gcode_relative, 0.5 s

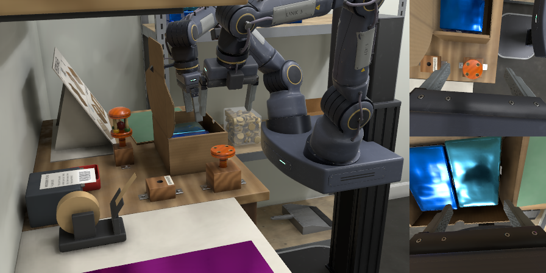R 457 45 116, -11 1 -99, 1 -100 -1, 95. L 439 287 194, 0 -34 -94, -100 0 0, 100. Base. Camera 747 1219 479, -25 -91 -34, -96 27 -3

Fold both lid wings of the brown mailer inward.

T1 G91 G1 X16.5 Y-50.9 Z55.9 A5.7 B-8.1 C17.3 S39.9
T2 G91 G1 X19.6 Y-3.7 Z21.7 A1.4 B-0.4 C0.0 S39.6
